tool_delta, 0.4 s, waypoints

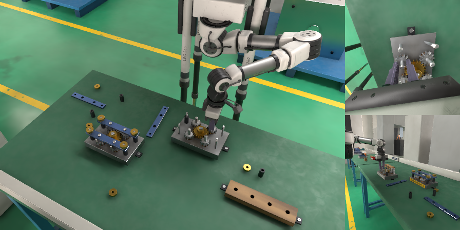R 151 815 715, 0 100 0, -36 0 -93, 21. Base. Camera 887, -1 73 69, 100 1 0

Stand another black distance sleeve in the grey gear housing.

R505503466500500499513 B500500500
